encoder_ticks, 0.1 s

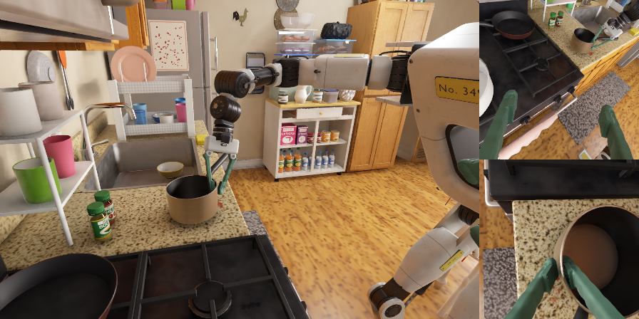R joints 116 37 -94 76 -63 10 -145, 708 -243 977, 20 36 -91, 97 5 23, 5. L joints 106 78 -46 135 -65 14 -65, 493 279 1226, 47 -59 -66, -71 -70 11, 124. Torso joints 467. Camera 799 453 1371, -21 -90 -39, -97 23 1
3365,2471,975,2910,1336,2159,400,5,3257,2939,1520,3587,1304,2206,1307,124,467

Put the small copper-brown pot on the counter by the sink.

3354,2472,973,2913,1350,2147,397,0,3256,2940,1520,3587,1305,2206,1307,124,468
